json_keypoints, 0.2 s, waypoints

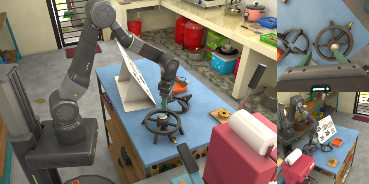R 539 100 135, 0 0 -100, -44 -90 -1, 76. Base. Camera 374 -816 839, 2 82 -57, 100 -5 -3
{"arm": {"points": [538.8, 99.8, 255.1, 560.1, 143.4, 135.3, 518.1, 57.3, 134.8]}, "base": [0.0, 0.0, 0.000]}

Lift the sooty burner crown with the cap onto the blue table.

{"arm": {"points": [517.9, 64.9, 253.8, 538.8, 108.1, 133.9, 496.9, 21.9, 133.8]}, "base": [-0.2, 0.0, 0.000]}
